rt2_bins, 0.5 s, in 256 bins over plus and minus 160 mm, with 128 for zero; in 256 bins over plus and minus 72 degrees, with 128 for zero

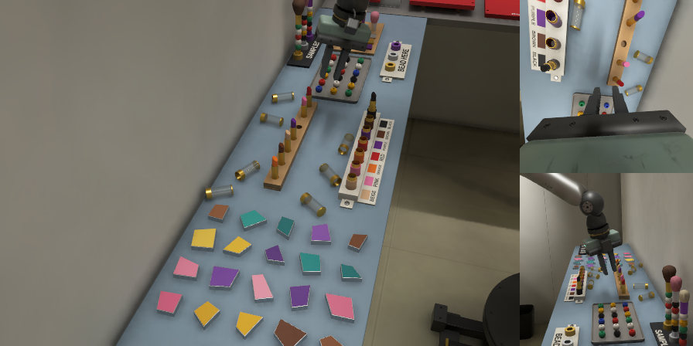R 699 -36 107, 21 12 -97, 92 30 24, 21. Base. Camera 500 1000 689, 26 -72 -64, -95 -32 -3

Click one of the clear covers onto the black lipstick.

0 191 115 114 161 144 39 180 128 128 128
